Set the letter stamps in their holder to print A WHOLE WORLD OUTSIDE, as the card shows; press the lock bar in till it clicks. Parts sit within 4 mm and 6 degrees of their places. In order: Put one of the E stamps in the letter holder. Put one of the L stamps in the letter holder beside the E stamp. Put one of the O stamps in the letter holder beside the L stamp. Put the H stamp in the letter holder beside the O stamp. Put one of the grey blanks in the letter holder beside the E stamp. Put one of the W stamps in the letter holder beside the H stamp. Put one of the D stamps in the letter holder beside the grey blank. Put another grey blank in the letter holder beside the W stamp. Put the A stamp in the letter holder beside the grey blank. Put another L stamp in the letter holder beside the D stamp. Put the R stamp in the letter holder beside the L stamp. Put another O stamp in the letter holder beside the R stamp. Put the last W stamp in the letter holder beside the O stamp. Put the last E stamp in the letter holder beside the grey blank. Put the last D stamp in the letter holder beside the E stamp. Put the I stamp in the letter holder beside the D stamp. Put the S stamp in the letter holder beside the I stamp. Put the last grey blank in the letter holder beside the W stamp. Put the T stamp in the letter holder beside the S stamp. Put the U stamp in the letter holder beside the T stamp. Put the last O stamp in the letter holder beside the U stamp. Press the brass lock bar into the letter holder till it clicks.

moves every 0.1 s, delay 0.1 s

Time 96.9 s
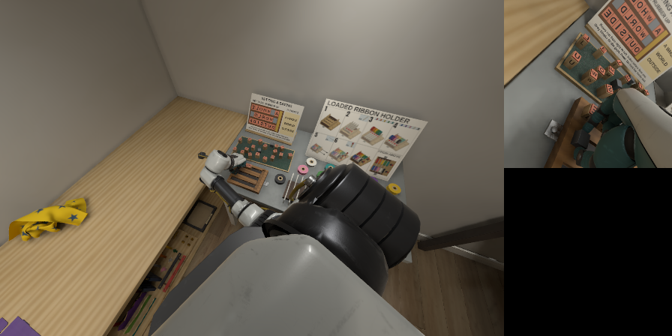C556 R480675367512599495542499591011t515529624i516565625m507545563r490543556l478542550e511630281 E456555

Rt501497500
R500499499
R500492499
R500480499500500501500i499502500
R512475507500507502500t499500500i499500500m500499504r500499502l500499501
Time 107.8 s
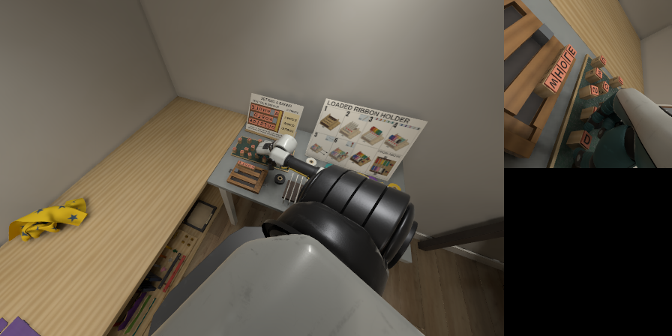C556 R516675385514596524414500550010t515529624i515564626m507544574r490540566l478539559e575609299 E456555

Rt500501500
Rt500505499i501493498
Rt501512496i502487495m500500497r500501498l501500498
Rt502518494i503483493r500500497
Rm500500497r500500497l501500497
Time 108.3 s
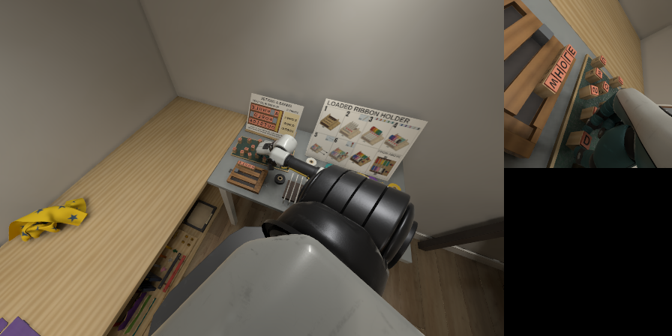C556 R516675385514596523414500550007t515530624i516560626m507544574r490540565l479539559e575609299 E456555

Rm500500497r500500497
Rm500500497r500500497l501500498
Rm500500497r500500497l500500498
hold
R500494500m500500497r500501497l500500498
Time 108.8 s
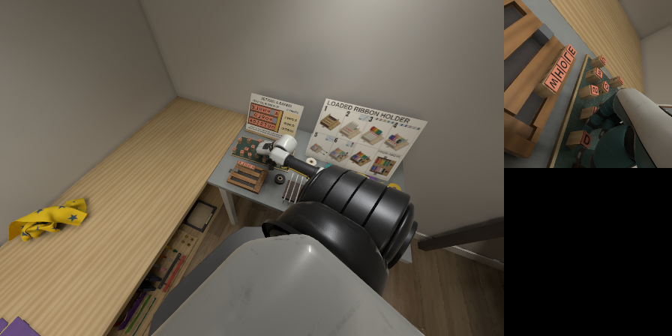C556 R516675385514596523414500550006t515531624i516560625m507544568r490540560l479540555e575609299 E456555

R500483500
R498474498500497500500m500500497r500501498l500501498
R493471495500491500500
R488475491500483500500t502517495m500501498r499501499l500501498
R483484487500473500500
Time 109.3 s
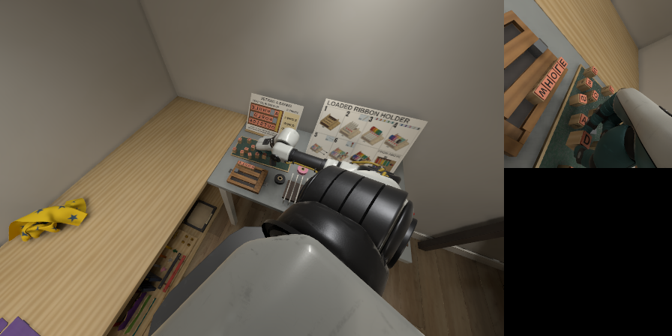C556 R515667384512596524411500545006t515531624i516560625m507544565r490541557l478540553e580601303 E456555

R479493484499465499500
R476496484499462500500m500500499r500501499l500501499
R475497483499461500500
R474498482500458500500
R472498481499454501500
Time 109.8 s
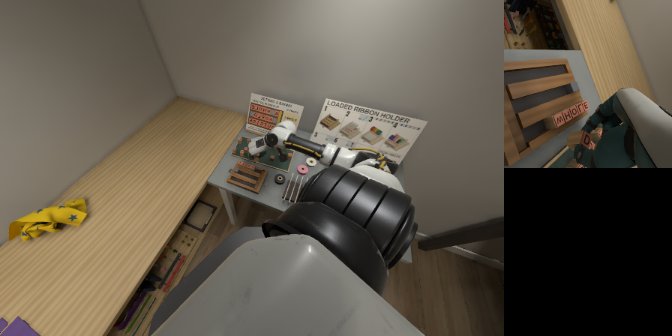C556 R503663375496596527402501480007t515531624i516560625m507545563r490542556l478542551e579596310 E456555

R470499480499452501500
R469501480499451501500
R470506481499454500500
R474511484499461499500
R484518489499477499500
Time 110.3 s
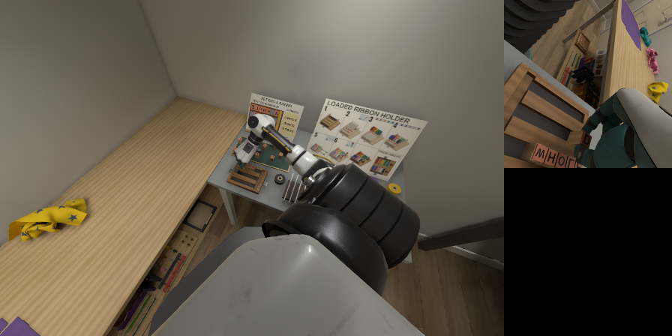C556 R489664366477596516443500418007t515531624i516560625m507545563r490542556l478542551e553611314 E456555

R494519495
R500511498
R500502499500500500500t503517495r500501500
hold
hold
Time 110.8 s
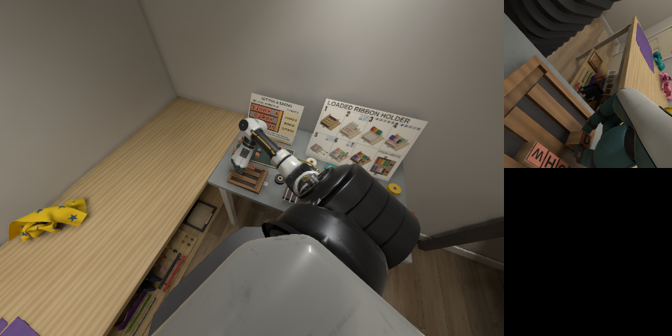C556 R485671364475596510461500408007t516531624i516560625m507545563r490543556l478542551e540615314 E456555

R498499499500502500500
R497500499500504500500
R498501499
hold
R500501499
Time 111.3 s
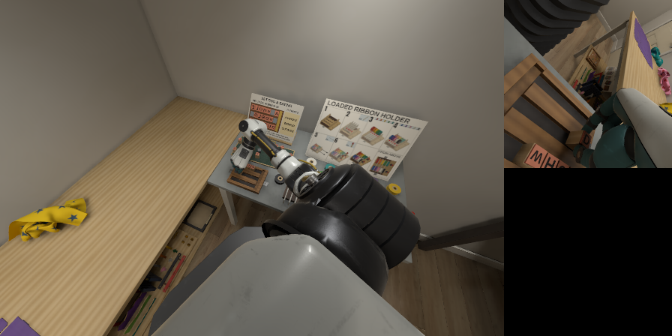C556 R485672364475596511458499409007t516531624i516560625m507545563r490543556l478542551e540616313 E456555

R500503499
R499504499
R498503500
R497502500
R497500500
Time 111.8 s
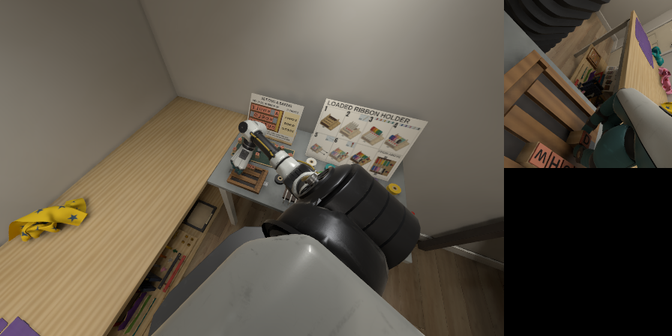C556 R484674364475596511458499409007t516531624i516560625m507545563r490543556l478542551e539616313 E456555

hold
hold
hold
Rt501509498i501492498
Rt501500500i500499500
Rt500498500i500502500
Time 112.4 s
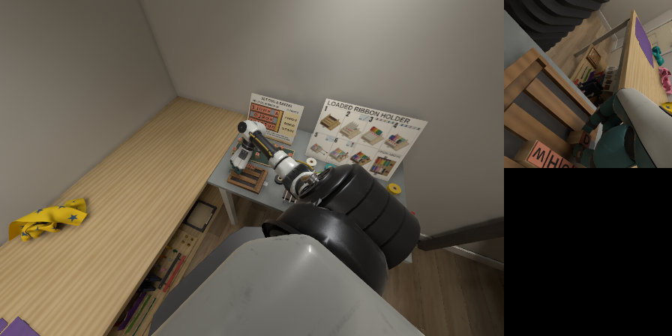C556 R484674364475596511458499409007t516531624i516560625m507545563r490543556l478542551e538616313 E456555

Rt500496500i500504500
hold
hold
R499498499i499502500m500499505r500498503l500498504
Rt499500500m500498507r500497504l500499503
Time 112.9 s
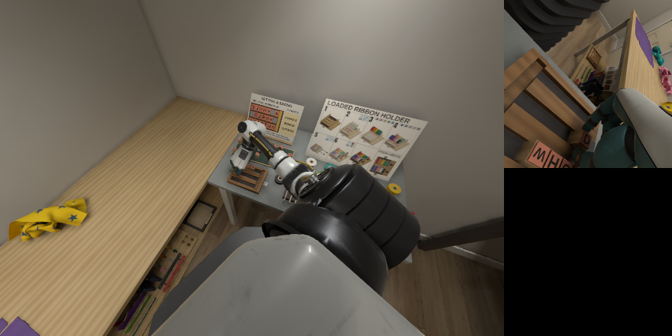C556 R484674364475596511458499409013t516527624i516565626m507545563r490543556l478542551e538616313 E456555

Rm499499509r500498507l501498505
Rm499500505
R500492499m500501503r500499503l500500502
R500482499m500500502r500500502l500500502
R509478508500507499500m500500502r500500502
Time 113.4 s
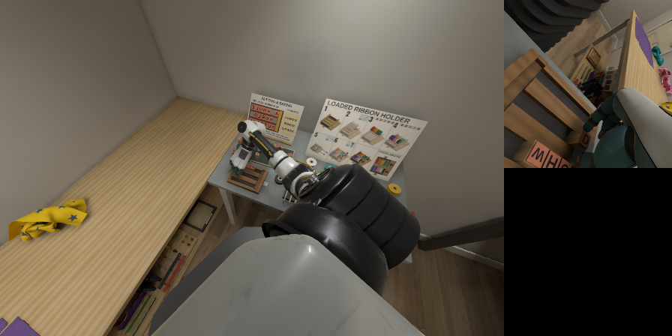C556 R484673364475596511458499409013t515527624i515567626m506543572r490540563l478539556e538616313 E456555

R523482523499520498500r500500502
R534488536499530497500l501500502
R538493541498534498500r500500501
R539496542498534498500
R538497542498534498500
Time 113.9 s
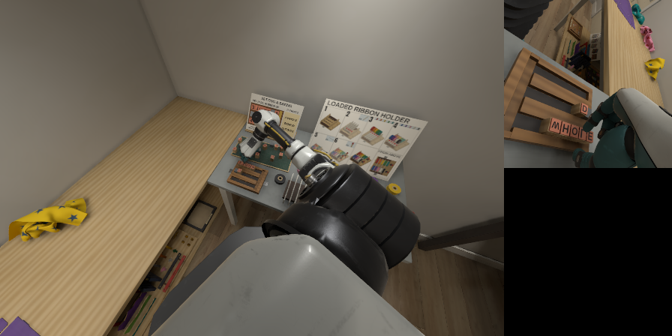C556 R497666378484597516427500432013t515527624i515567626m506543574r490540566l479539559e552608318 E456555

R538498543497535498500
R539499544497535499500
R539500542498534499500
R538502542498533499500
R531505534498527500500
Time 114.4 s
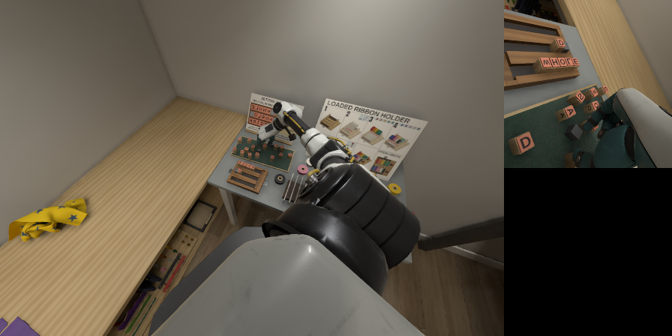C556 R516666399497599516402500482013t515527624i515567626m506543574r490540566l479539559e558599324 E456555

R518508520499517500500
R508508508500509499500
hold
R499500498
hold
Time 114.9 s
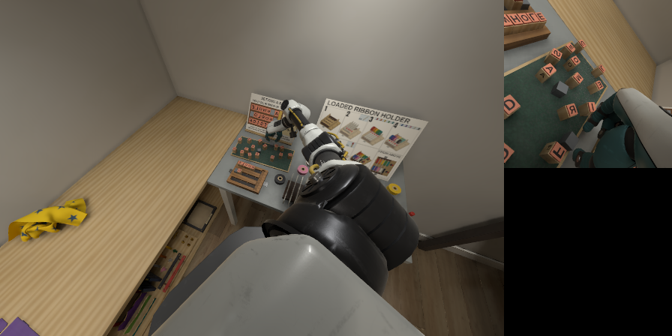C556 R528670412502599513401500517013t515527624i515567626m506543574r490540566l479539559e552597328 E456555

hold
R500505497
R500513497501499500500
R499514497
R499510497
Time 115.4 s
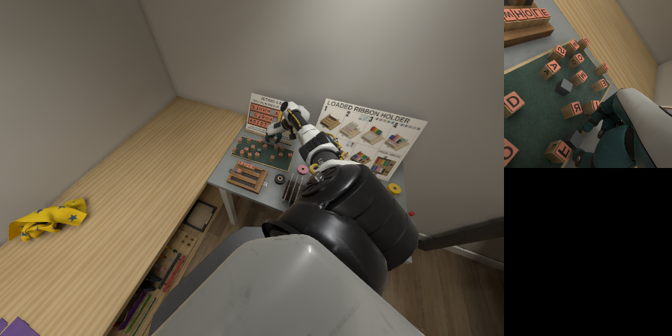C556 R528673412502599514401500516013t515527624i515567626m506543574r490540566l479539559e548597329 E456555

R499504497
hold
hold
hold
hold
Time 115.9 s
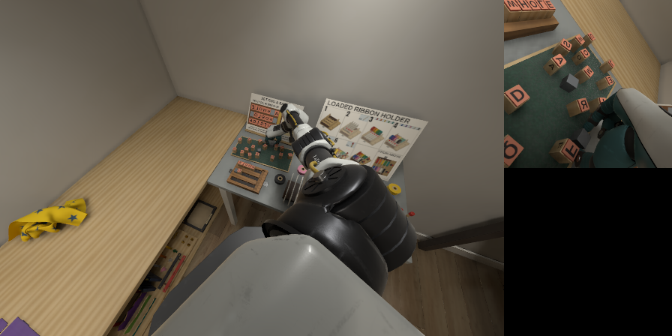C556 R528677412502599514401500516013t515527624i515567626m506543574r490540566l479539559e544596332 E456555

hold
Rt500505500i500494500
hold
Rt500505500i500493500
Rt500501500i500497499
Rt500507498i501491497m500500499r500500499l500500499
Rt501514496i502486495m500500497r500500497l500500497
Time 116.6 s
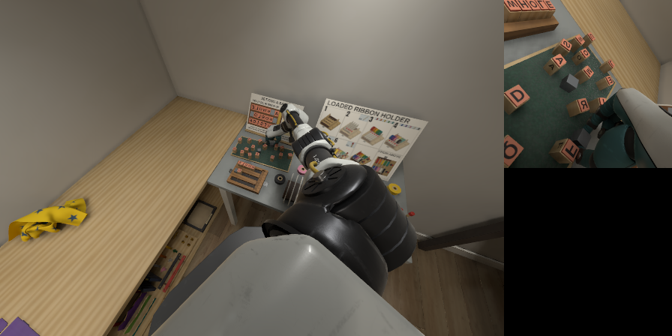C556 R528677412502599514401500516008t515530625i515562626m506543574r490540566l479539559e544596332 E456555

Rt502518494i503483494
Ri503484494m500500497r500500497
Rt502518494i503483494m500500497r500500497l501501498
Rm500500497l501501498
Rt502517495m500500497r500500497l501501498
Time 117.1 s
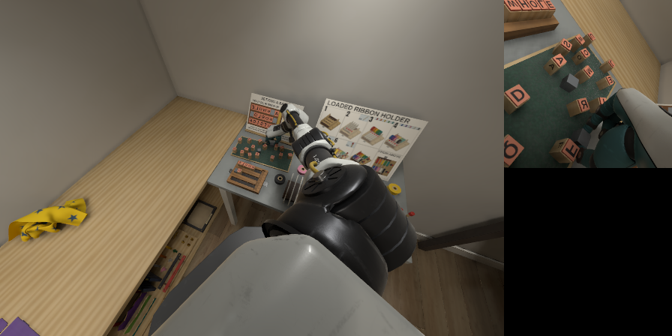C556 R528677412502599514401500516006t515531624i516561625m506544570r490540562l479540556e544596331 E456555

Rm500500497r500500497l500500498
R499493497
R499487497m500500497r500501497l500500498
R500479497
R500472497
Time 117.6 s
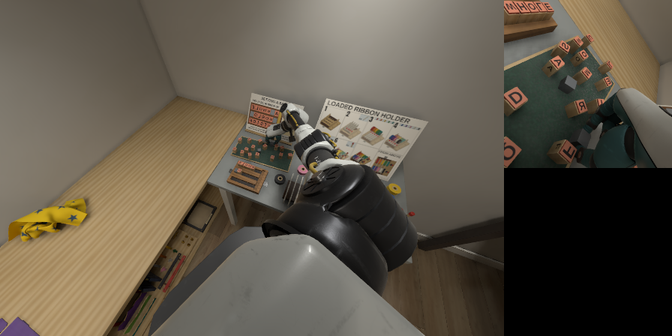C556 R528675412502599514401500516006t515531624i516561625m506544566r490540558l479540553e547597330 E456555

R499474494500504500500m500501498r499501499l500501499
R496482488500510500500
R492490482500516500500
R489493478500520500500t503517494r500502499
R488495476500522501500
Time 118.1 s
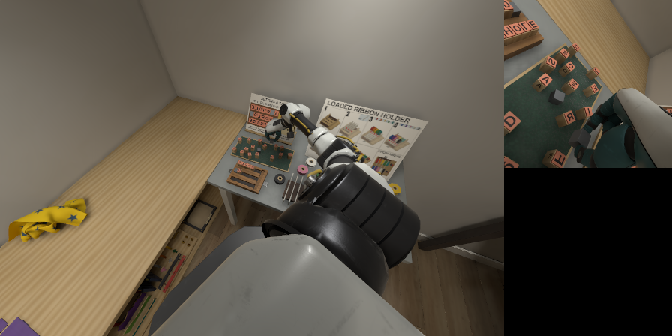C556 R526665408505599514404501529007t515531624i516561625m507545563r490541556l478541551e565598321 E456555

R487496475500523501500
R487497476500524501500
R486498475500525501500
R486499473500527500500
R484499470500531500500
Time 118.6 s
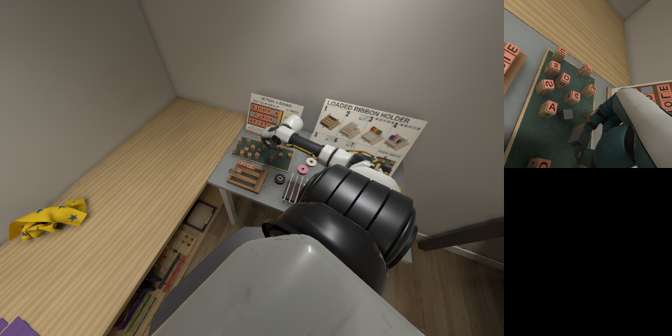C556 R520664396509599511425500566007t515531624i516561625m507545563r490543556l478541551e576599309 E456555

R482499467500535500500
R481499463500540500500
R479501460500544499500
R479505459500544499500
R480510462500540499500
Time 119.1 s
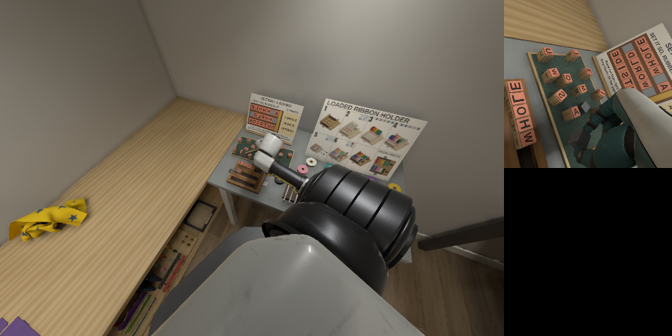C556 R511664377513599503481500598007t515531624i516561625m507545563r490543556l478541551e562620291 E456555

R487517476499525499500
R495521492499509499500
R500515500
R500505500
hold
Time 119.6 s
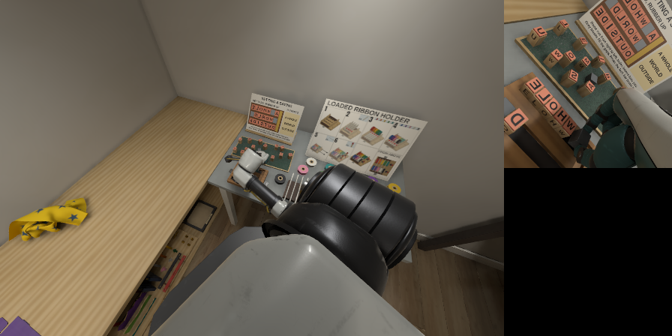C556 R507672367514599497519500598007t515531624i516561625m507545563r490543556l478541551e544630280 E456555

hold
hold
hold
R499499500
hold
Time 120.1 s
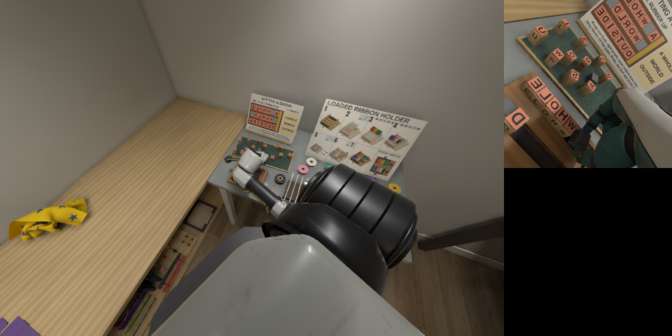C556 R506672367514599497519500598007t515531624i516561625m507545563r490543556l478541551e543630279 E456555

R499499500
hold
hold
R499499500500503500500
R499500500500507501500
R499501500501509501500
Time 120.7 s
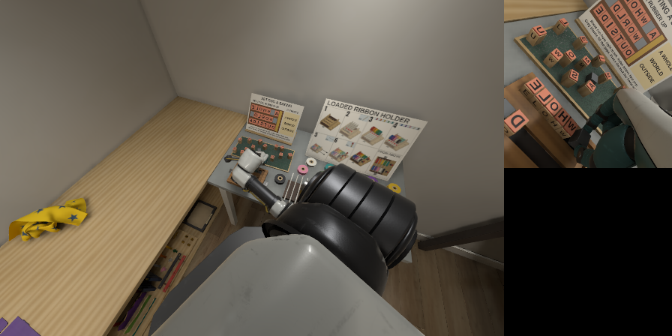C556 R506673367514599497522500598007t515531624i516561625m507545563r490543556l478541551e542630280 E456555

R499501500501508501500
R499500500500505500500
R499500500
R499502500
R500503499
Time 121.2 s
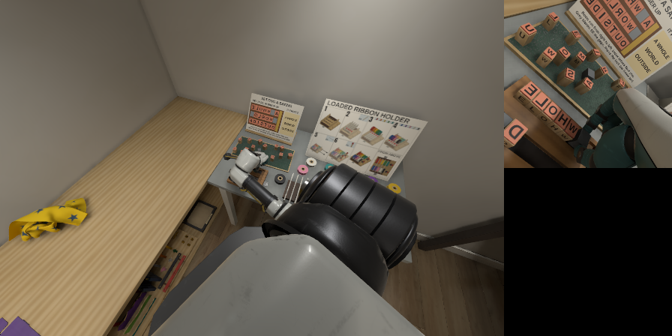C556 R506674367512599496531500595007t515531624i516561625m507545563r490543556l478541551e539631280 E456555

R499503499
R498502499
R497500500
R497500500
R497499500
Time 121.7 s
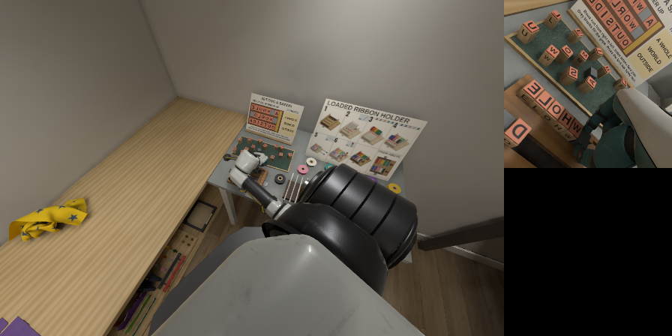C556 R506675368513599496531500595007t515531624i516561625m507545563r490543556l478541551e538631280 E456555

hold
hold
hold
Rt502509498i501491498
Rt500499500i500499500
Rt500498500i500502500
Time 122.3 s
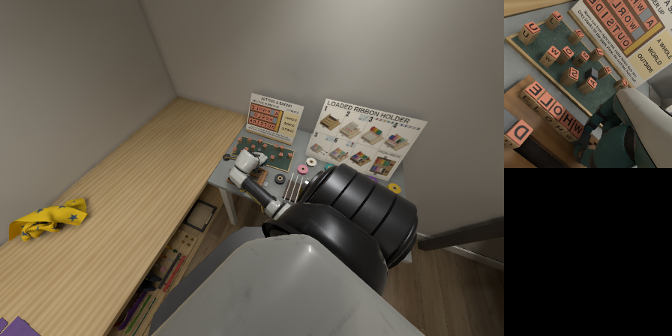C556 R505675368513599496531500595007t515531624i516561625m507545563r490543556l478541551e538631280 E456555

Rt500496500i500504500
hold
hold
Rt500501500
Rt500501500i499502500
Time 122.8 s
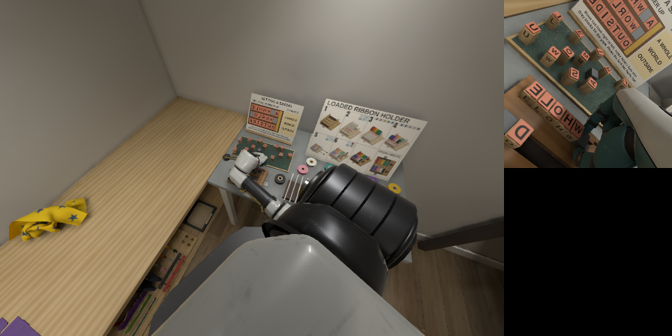C556 R505675368513599496531500595012t515527624i516564626m507545563r490543556l478541551e538631280 E456555

hold
Ri499503500
R500493500i500502500
R500482500
R499476504500491501500i500501500m500499504r500499504l500500502
R500478513500475502500t500499500m500499506l500499503
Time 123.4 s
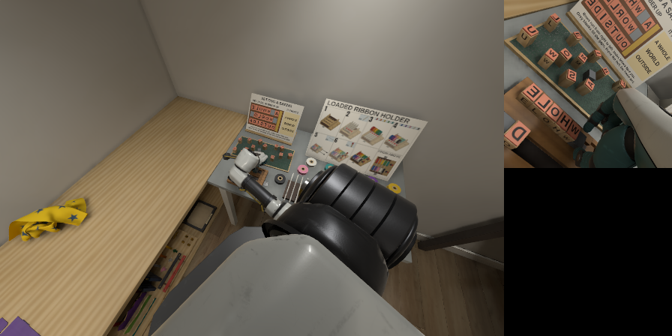C556 R505672368513599496531500595013t515528624i515567626m507545563r490543556l478541551e538631281 E456555

R502485521500461503500r500498507l501498506
R502491525500454504500i500499500
R502495524499453505500m500500502r500501503l500500503
R501497523499456504500m500500502r500500502l500500502
R501498522498460504500m500500502r500500502l500500502
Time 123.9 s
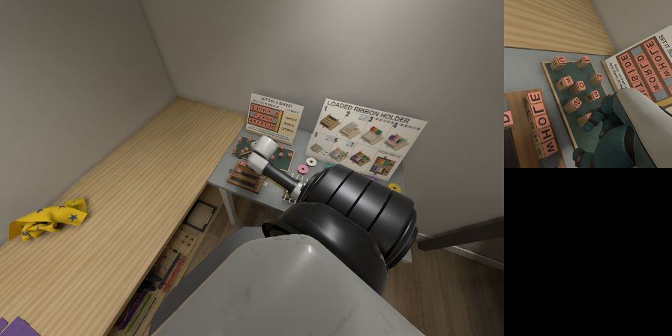C556 R506666378508600502466501594013t515527624i515567626m507543569r490541563l479540557e562620293 E456555

R501499520498464503500m500500502
R501499519498466503500m500500502r500499501
R501501518498469503500m500500502r500499501
R501502517498472502500m500500502
R500506512499479502500m499500502
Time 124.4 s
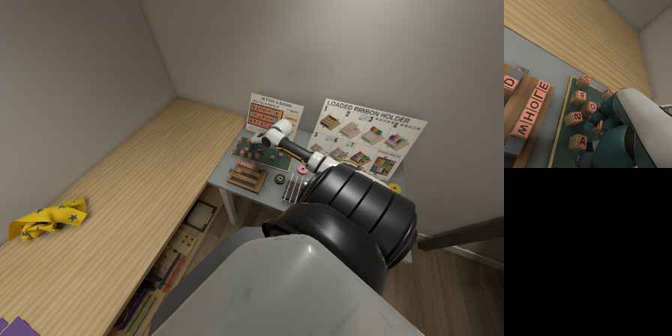C556 R506667388503600501418501558013t515527624i515567626m507543571r490541565l479540559e569606309 E456555

R499508507499487501500m499500502
R499505502500494500500
R499500500500498500500
hold
hold
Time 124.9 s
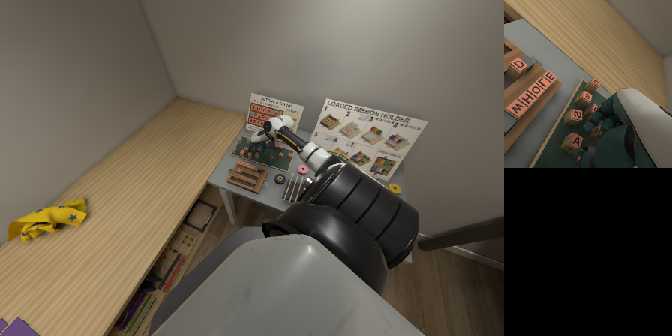C556 R507670392500600500406500533013t515527624i515567626m506543574r490540566l479540559e562606315 E456555

hold
R499500499
R499505499
R500509499
R500510499
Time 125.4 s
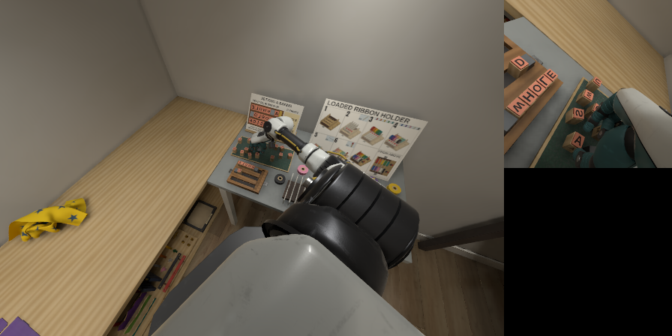C556 R507672392500600500406500533013t515527624i515567626m506543574r490540566l479540559e561607315 E456555

R499509499
R499504499
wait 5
R500498499
hold
R500498498
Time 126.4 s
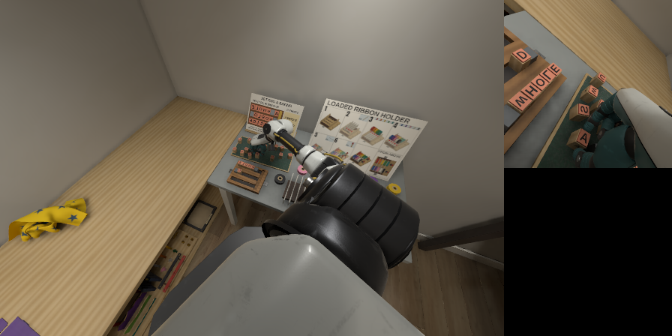C556 R507675393500600500406500533013t515527624i515567626m506543574r490540566l479540559e558608314 E456555

hold
R500498499
Rt500504500i500494500
hold
Ri501494500
Rt500499500
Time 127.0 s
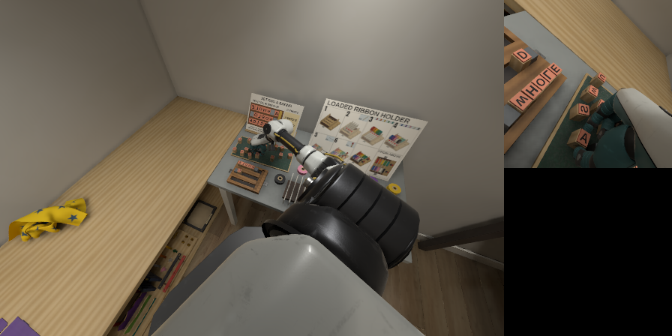C556 R507675392500600500406500533010t515529624i515564626m506543574r490540566l479540559e559608314 E456555

Rt500505499i501492498m500501499r500500499
Rt501513496i502487495m500500497r500500497l500500498
Rt502518495i503484494l501500497
Ri502485494m500500497r500500497
Rt502518495i502484495m500500497r500500497l501501498
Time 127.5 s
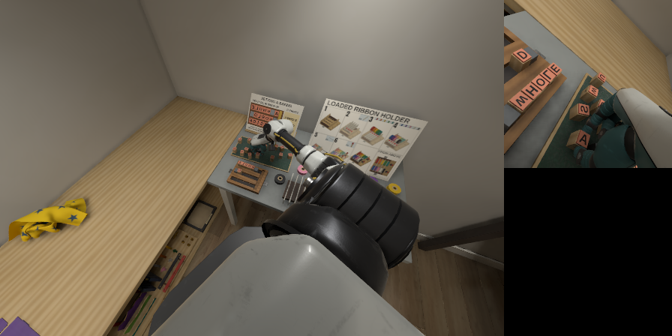C556 R507675392500600500406500533007t515530624i517560625m506543572r490540564l479540558e559608314 E456555

Ri502484494m500500497r500500497l500500498
Rm500500497r500500497l500500498
R499497499
R499492499t502516495m500500497r500501497l500501498
R500482499
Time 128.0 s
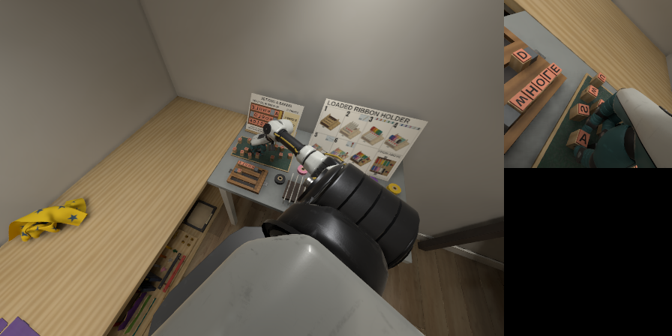C556 R507675392500600500406500533006t515531624i517560626m506544567r490540560l479540554e559608314 E456555

R500475498501502500500m500500497l500501498
R500473496500504500500
R501478493500510500500m500501498r499501499l500501498
R501485488500519500500
R501492484500525500500
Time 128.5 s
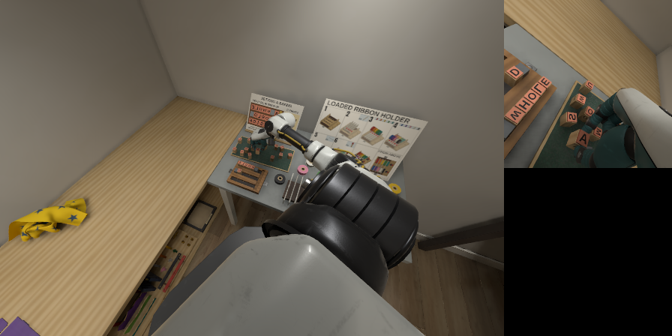C556 R507664391500600500409500540006t515531624i517560626m506544564r490541557l478541552e568603314 E456555

R501495482500528500500t503517494r500502499
R501497482500529500500
R501498480500532501500
R502498479500537501500
R502499476500542500500
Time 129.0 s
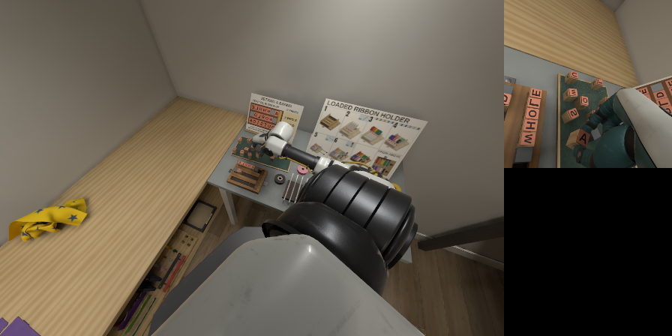C556 R508662383500600500435500576006t516531624i517560626m506545563r490543556l478542551e576605303 E456555

R502500474500544499500
R502501473500546499500
R502504475500544499500
R502509478500539499500
R501516483500528499500
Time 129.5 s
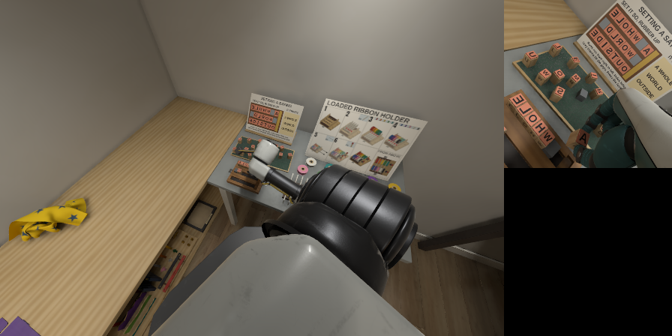C556 R510662371499600501507499600006t516531624i517560626m506545563r490543556l478542551e560623285 E456555

R500520492499514499500
R500517498
R499509500
hold
hold
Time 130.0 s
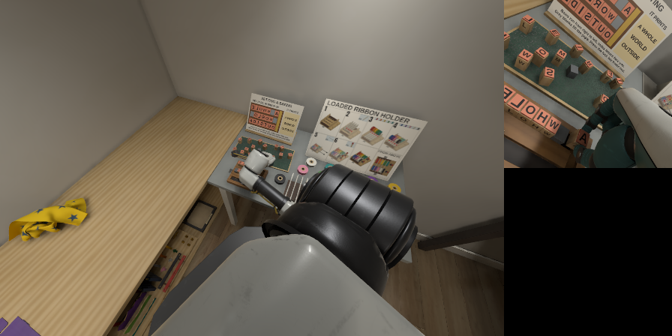C556 R511671365500600500540500592006t516531624i517561626m506545563r490543556l478542551e550628278 E456555

R499498499
R499499499
R499501499500501500500
R498503500500502500500
R498504500
R499505500
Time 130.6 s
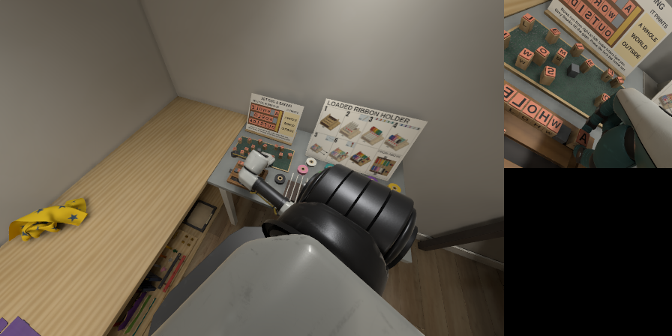C556 R511672365500600500541500591006t516531624i517561626m506545563r490543556l478542551e549629278 E456555

R498505500
R497503500
R497500500
R497499500
hold
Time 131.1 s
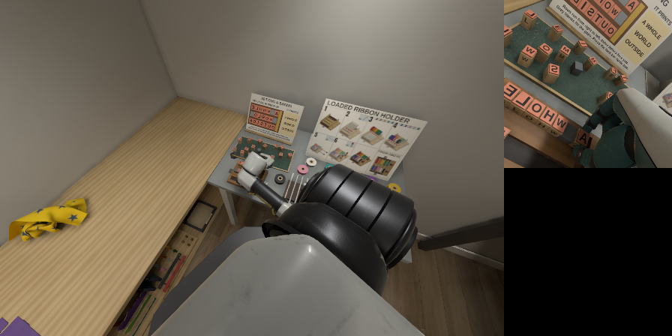C556 R510674366500600500541500591006t516531624i517561626m506545563r490543556l478542551e547629278 E456555

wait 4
R498499500
hold
hold
hold
Rt502508498i501491497
Rt500499500i500499500
Rt500498500i500502500
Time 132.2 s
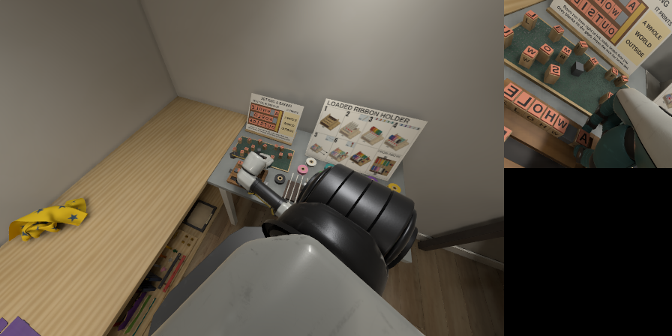C556 R509674366500600500541500591007t516531624i516561626m506545563r490543556l478542551e547629278 E456555

Rt500496500i500504500
hold
hold
Rt499500500i499502500m500499505r500498503l500498504
Rm500500506r500499503l500499503
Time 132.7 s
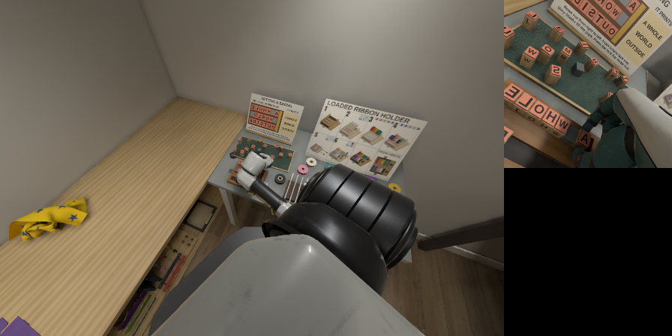C556 R509674366500600500541500591013t516527624i516565626m506545563r490543556l478542551e547629278 E456555

Rr500498506l501498506
Rm500500502r500499504l501499503
R499493499m500500502l500500503
R499483499m500500502r500500502l500500502
R494479510m500500502r500500502
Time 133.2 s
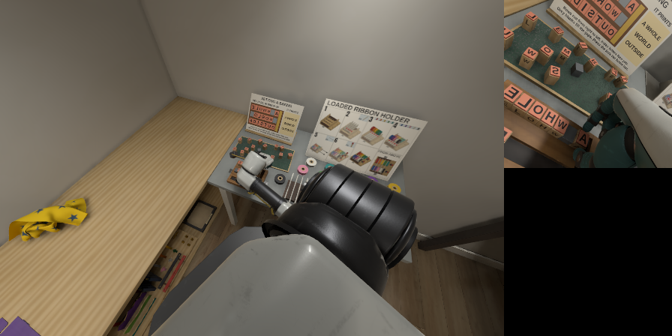C556 R509672366500600500541500591013t515527624i516567626m506544570r490541562l478540557e547629278 E456555

R485482529501498502500m500500502r500500502l500500502
R477487545501497503500m500500502r500500502l501500501
R473493551501497504500m500500502l501500501
R472496553502496504500m500500502
R473497551502496504500m500500502r500499501
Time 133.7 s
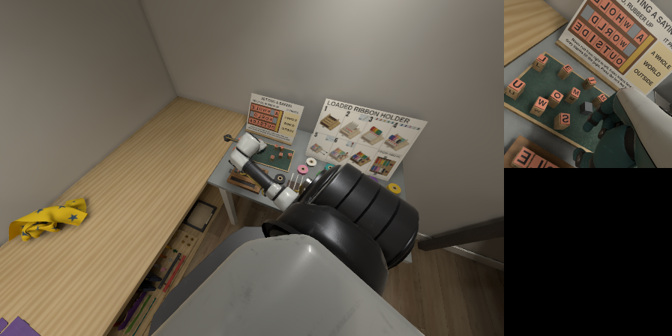C556 R499666385495600501537501593013t515527624i516567626m506544573r490541565l479540559e538627292 E456555

R473498551503497504500
R474499550503497504500
R475501547502497503500
R478502542502497503500
R483504532502497503500
